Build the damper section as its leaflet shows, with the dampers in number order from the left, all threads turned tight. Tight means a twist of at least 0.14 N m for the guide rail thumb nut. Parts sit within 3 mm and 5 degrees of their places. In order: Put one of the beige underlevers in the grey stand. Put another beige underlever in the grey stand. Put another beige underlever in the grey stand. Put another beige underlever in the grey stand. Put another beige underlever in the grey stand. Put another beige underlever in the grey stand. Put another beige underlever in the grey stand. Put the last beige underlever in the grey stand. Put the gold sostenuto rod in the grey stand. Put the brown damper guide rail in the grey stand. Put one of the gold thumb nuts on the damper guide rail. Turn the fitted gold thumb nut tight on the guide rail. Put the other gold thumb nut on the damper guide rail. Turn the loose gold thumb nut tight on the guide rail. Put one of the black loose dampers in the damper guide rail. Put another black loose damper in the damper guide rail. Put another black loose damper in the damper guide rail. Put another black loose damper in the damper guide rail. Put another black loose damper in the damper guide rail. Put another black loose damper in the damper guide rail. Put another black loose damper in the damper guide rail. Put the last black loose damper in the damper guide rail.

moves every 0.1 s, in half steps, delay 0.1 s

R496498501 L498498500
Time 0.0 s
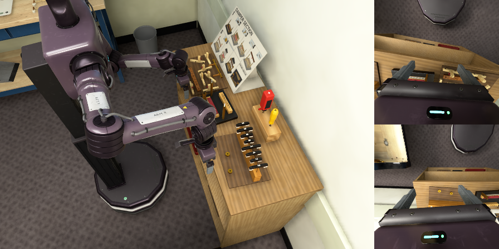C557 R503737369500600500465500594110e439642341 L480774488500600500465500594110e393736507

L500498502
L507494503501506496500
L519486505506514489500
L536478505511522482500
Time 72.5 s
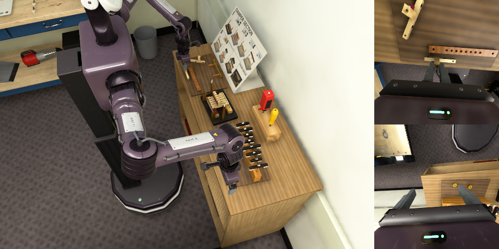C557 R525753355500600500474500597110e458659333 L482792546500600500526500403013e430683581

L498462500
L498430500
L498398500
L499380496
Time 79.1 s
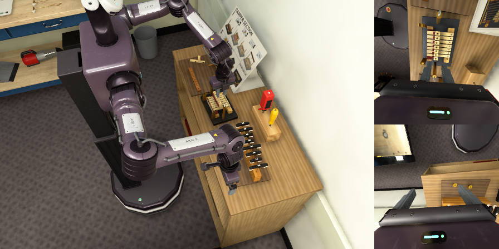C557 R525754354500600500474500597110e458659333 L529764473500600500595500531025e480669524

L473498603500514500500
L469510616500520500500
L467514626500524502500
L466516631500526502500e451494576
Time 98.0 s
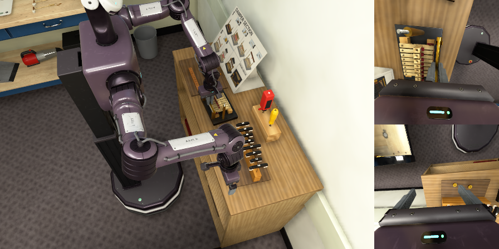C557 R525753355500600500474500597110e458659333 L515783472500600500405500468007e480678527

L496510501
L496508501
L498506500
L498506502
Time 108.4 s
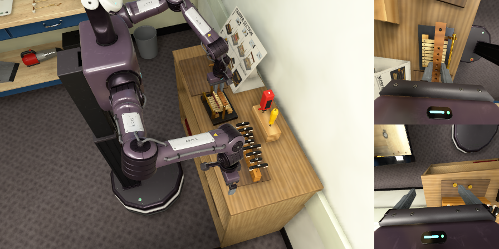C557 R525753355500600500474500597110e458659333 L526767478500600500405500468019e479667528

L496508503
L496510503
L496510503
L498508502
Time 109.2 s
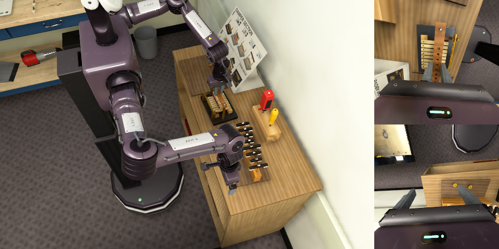C557 R525753355500600500474500597110e458659333 L526771478500600500405500468020e479670527

hold
L498498502
hold
hold
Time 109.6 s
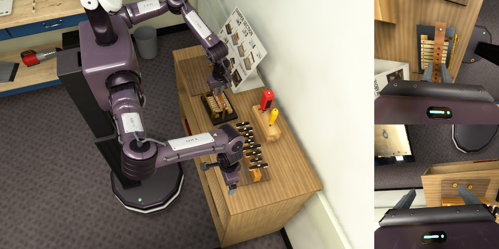C557 R525753354500600500474500597110e458659333 L526771478500600500405500468019e479670527

hold
hold
hold
L496498503500500500514
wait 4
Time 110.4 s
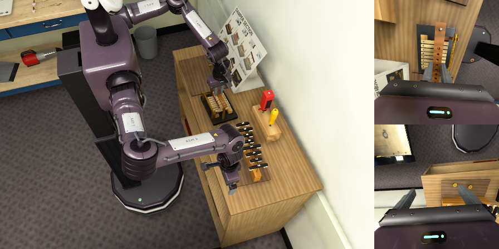C557 R525753355500600500474500597110e458659333 L526771478500600500405500468019e479670527

hold
L496494501
L495478505
L490462520
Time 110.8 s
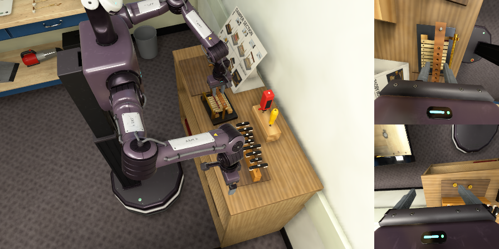C557 R525753355500600500474500597110e458659333 L526771478500600500405500468033e479670527

L476452553
L461450585
L451456609
L445464620
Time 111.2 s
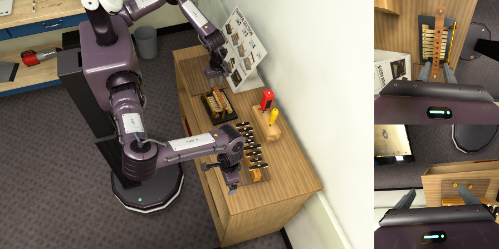C557 R525754354500600500474500597110e458659333 L522761488500600500405500468033e474663539

L446466622
L447466620
L445468620e416480573
L445468620
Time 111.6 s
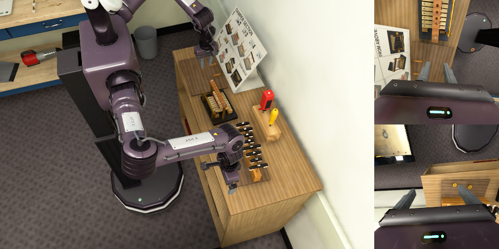C557 R525753355500600500474500597110e458659333 L511754515501600500405500468033e457658561

L447466620
L447468620
L449470616
L456472600
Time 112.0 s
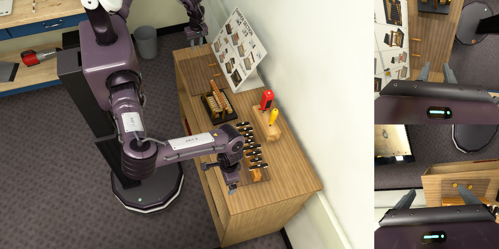C557 R525753355500600500474500597110e458659333 L499746542500600500405500468033e435657575

L467480573
L479486549e473500507
L487492529
L492496514
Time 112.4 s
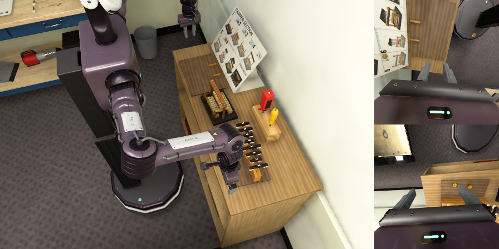C557 R524753355500600500474500597110e458659333 L492742559500600500405500468033e422659580

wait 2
L498498500
hold
R496500501500498500500
R494502501502496500500
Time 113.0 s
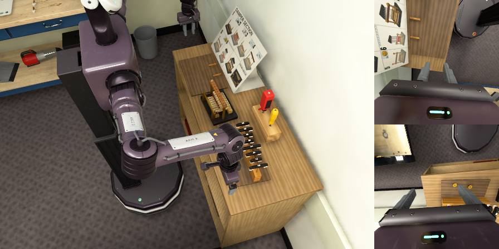C557 R525753355500600500474500597110e458659333 L491741560500600500405500468033e421659580

R492502501504494499500e495510495
R493504503506490499500e497516494
R491506506506488501500e499520494
R490508510508486500500e497522493
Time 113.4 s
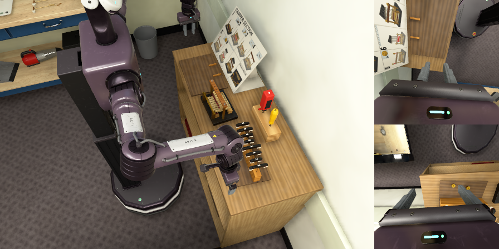C557 R524754355500600503469497595110e457660332 L491741560500600500405500468033e421659580

R490510512508484500500e499528492
R491512516510480498500e497528493
R492514520512476498500e494532491
R493514526514474497500e499534492
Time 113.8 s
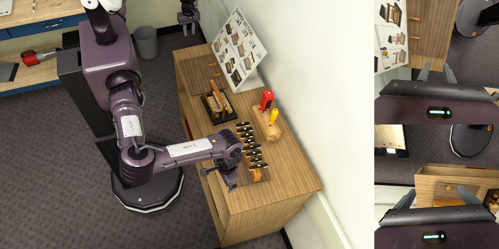C557 R523757358499600509457491590110e456664330 L491741560500600500405500468033e421659580

R493516530514472497500e503538493
R495516536514468497500e507542495
R498514543515464495500e509544496
R499514547515460493500e512540498
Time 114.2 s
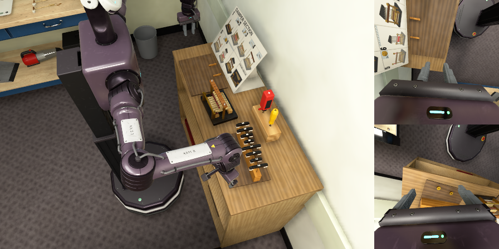C557 R522761364497598520438483577110e456672329 L491741560500600500405500468033e421658580

R500512553517458491500e519540503
R501510559517454491500
R504506562516452489500
R504504564516450487500
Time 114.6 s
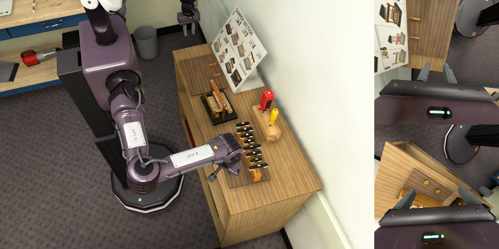C557 R522764378494595532413480545110e460681330 L491741560500600500405500468033e421659580

R506500566513446485500e535532512
R506496566513444483500e540522517 Le506496497
R508492564513444483500e542510517
R507488560511442482500e543508520
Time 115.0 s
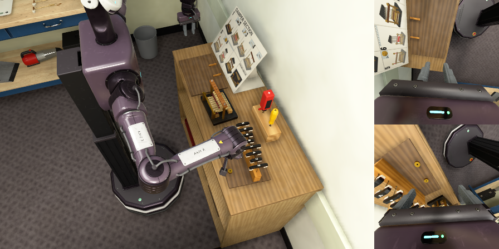C557 R524764392490592539401487504110e467685333 L491741560500600500405500468033e421658580

R509484557508440480500e547504524
R510482551506440480500e546494526
R511478545504440479500e544486526
R511476539502442477500e545482524
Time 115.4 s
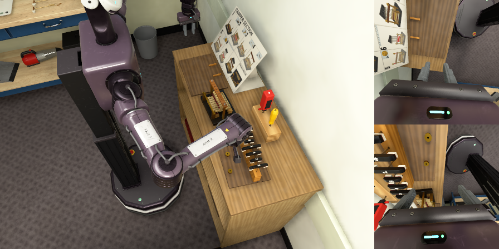C557 R526761403486591539407501464110e475685336 L491741560500600500405500468033e421658580

R512474530500444480500e542474527
R512474522498446480500e537470525
R513472516496446480500e533464526
R514470510494448481500e529460525
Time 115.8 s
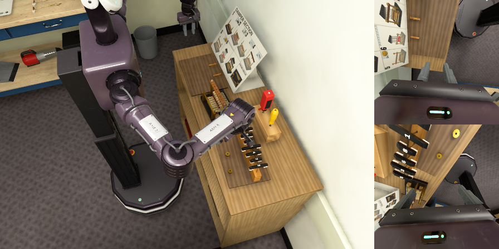C557 R530756410485593533433514428110e483680342 L491741560500600500405500468033e421658580

R516468501492452481500e526458528
R517470495493456483500e521458527
R519470490491458485500e517456523
R518468486489462486500e512456522
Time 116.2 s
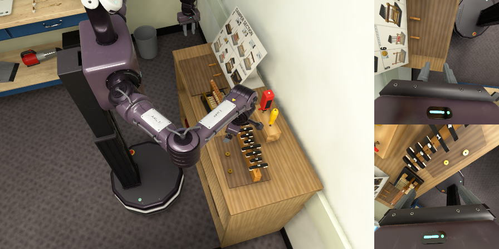C557 R534749410488597521471517406110e488668348 L491741560500600500405500468033e421658580

R515466483489466486500e508458521
R515468481490470488500e504456520
R514468479490472490500e504460520
R514470477490476492500e501466516
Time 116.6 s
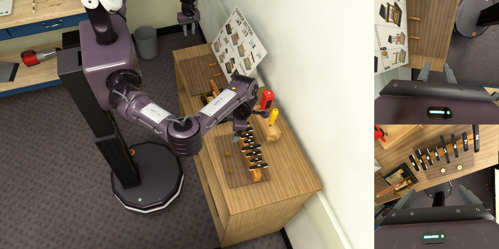C557 R538743407493599512495512401110e488661350 L491741560500600500405500468033e421658580

R512472479490480492500e501468516
R511474482491482494500e501472516
R507478482493484495500e501476514
R505482485493488495500e500480512
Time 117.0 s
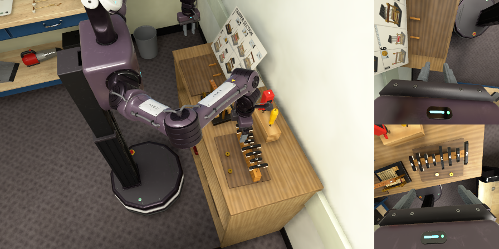C557 R542736402498600503514503401110e487653353 L491742560500600500405500468033e421658580

R504486489495492497500e500484510
R500490492498496498500
hold
hold
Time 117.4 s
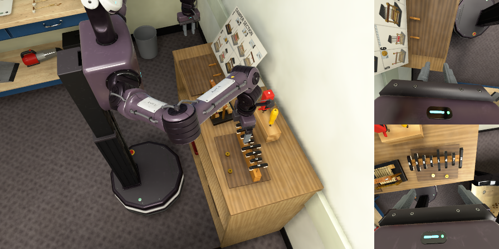C557 R543734400500600500519500402110e486651353 L491741560500600500405500468033e421658580

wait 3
R496498499
hold
R496498499
hold
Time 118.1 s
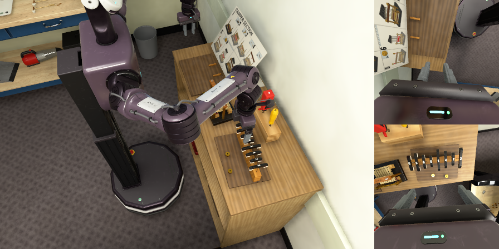C557 R542734400500600500519500402110e486651353 L491741560500600500405500468033e421658580

hold
R490512502499500496460
R479530506500498492460
R465556509503498483460
R456576512506500477500
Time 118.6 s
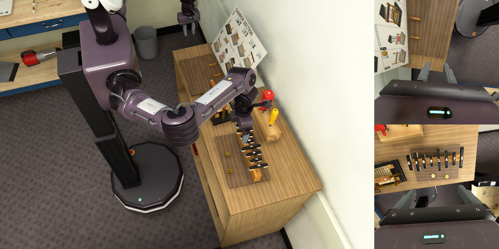C557 R540737401503600500520500402110e485653351 L491741561500600500405500468033e421658580

R454584515506500477500e479570455
R460588514504500479460e487576466
R471602510502500487460e501568484
R483616505501500496473e517562503
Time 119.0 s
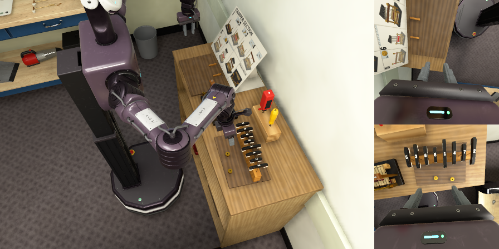C557 R531755404519598503520499402069e480667342 L491741560500600500405500468033e421658580

R499620504e527548515
R511614502e535540524
R513586502e528536521
R509558502e521526516
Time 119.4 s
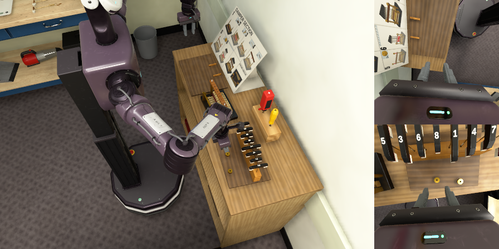C557 R531781405521598503519499402042e485679344 L491741560500600500405500468033e421658580

R506532501e515514513
R502516500
R500506500
hold
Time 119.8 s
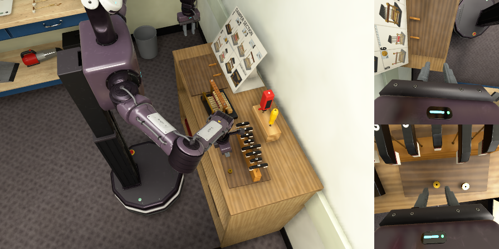C557 R532791405521598504520500402042e488683346 L491741560500600500405500468033e421659580

hold
R502512500
R504528501
R507536503500500502500
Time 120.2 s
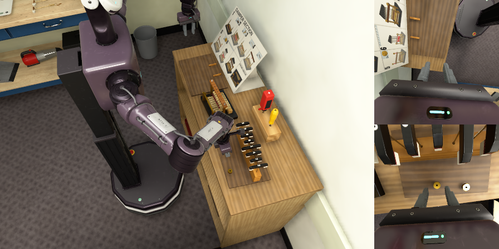C557 R533792405521598504520500402042e488683347 L491741560500600500405500468033e421658580

R508536500
R506528501
R502516500500500500460
R500504500500500500460
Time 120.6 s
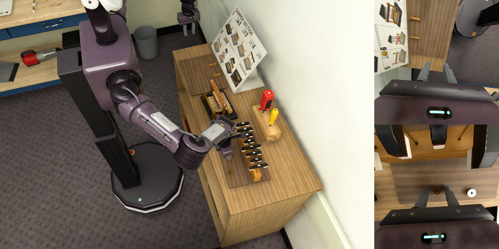C557 R535800406520598504520500402042e492686350 L491741560500600500405500468033e421658580

R498500498500500498460
hold
R496498499500500500465
R498498500
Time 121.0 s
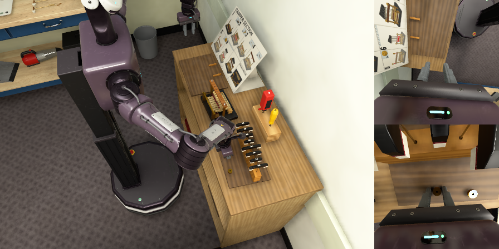C557 R535801406521598504520499402022e492686351 L491741560500600500405500468033e421659580

R498496500
R496482499
R491462498
R483430497
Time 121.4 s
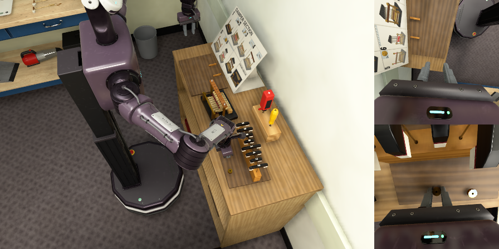C557 R535799406520598504520500402021e491686350 L491741560500600500405500468033e421658580

R477402494
R477394494
R479400496e472472479
R487424498e486474490
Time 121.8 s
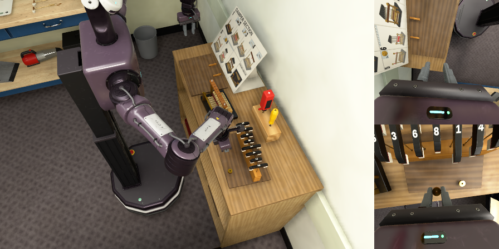C557 R530777405521598504520500402021e482679341 L491741560500600500405500468033e421658580

R495452505
R497466527500498502500
R496472545500494500500
R492480556500484500500
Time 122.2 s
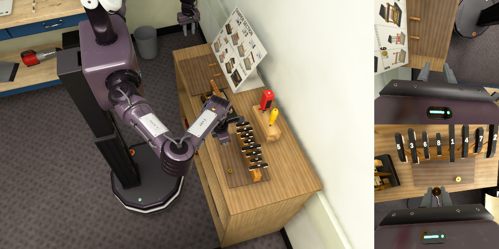C557 R529767408520598504521500402021e485676344 L491741560500600500405500468033e421658580

R492486565500470500500
R491490571500452500500
R490490577502438500500
R490488589502422500500e543486553
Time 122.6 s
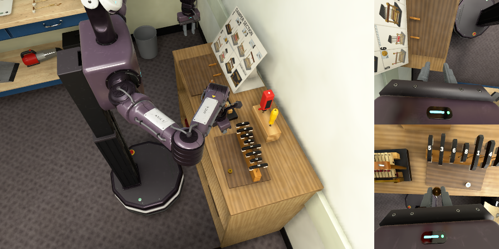C557 R528764423518598510548500412021e492674351 L491741560500600500405500468033e421658580

R488488600500410500500e550482568
R487488604500406500500e549482578
R485488605502406500500e544482581
R485486605502406500500
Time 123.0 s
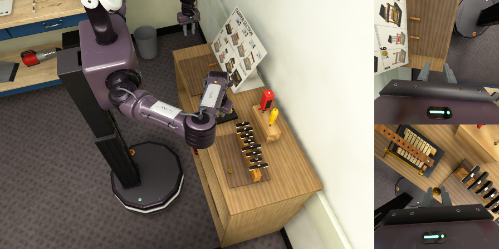C557 R525762446508598519593500463021e503669367 L491742560500600500405500468033e421658580

R484486601502406500500
R484486601502406500500
R486486600500406500500
R487486592500412500500
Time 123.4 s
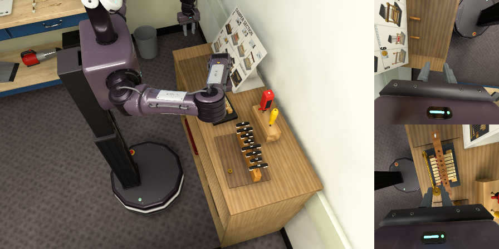C557 R523759466495598520597500525021e508666384 L491741561500600500405500468033e421658580

R487488584502420500500
R489490571502436500500
R493492558502454498500
R493498550502472498500
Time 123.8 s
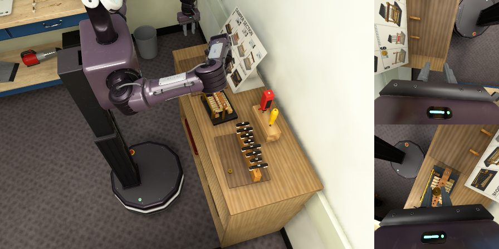C557 R520757486484598513565501576021e509663409 L491742561500600500405500468033e421658580

R494506546500484500500
R495520536
R497528525
R498524511
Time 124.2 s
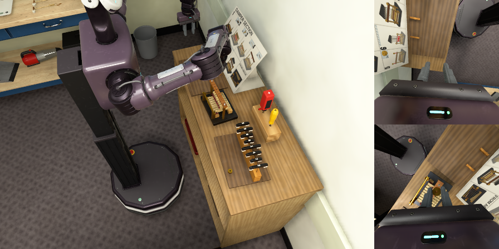C557 R519760497482598511553501585021e506665423 L491741561500600500405500468033e421658580

R498516500
hold
hold
hold
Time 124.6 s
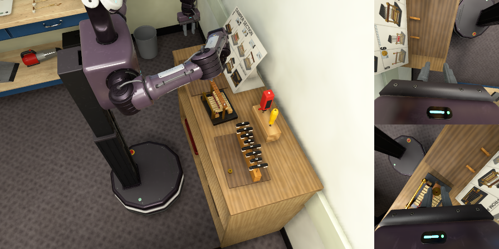C557 R519763498482598511553500585021e506666424 L491742561500600500405500468033e421658580

hold
hold
hold
R499498494
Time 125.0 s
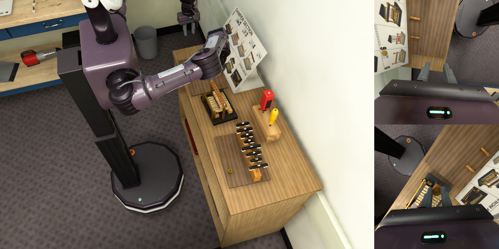C557 R519763499482598511553500585021e506666424 L491742561500600500405500468033e421658580

hold
hold
hold
hold
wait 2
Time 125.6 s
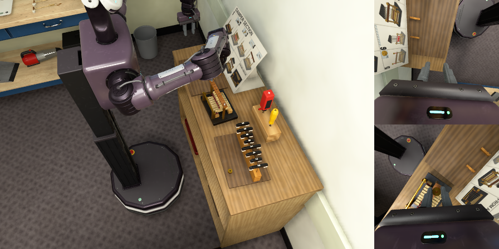C557 R519763498482598511553500585021e507666424 L491741561500600500405500468033e421658580

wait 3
R497502496500498500500
R497506496
R498508498
R498508498
R497508496
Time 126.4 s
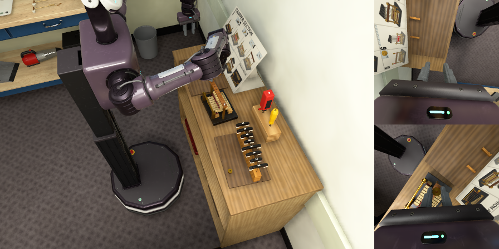C557 R519764498482598511553500585021e507667424 L491741561500600500405500468033e421658580

R497498496
hold
hold
hold
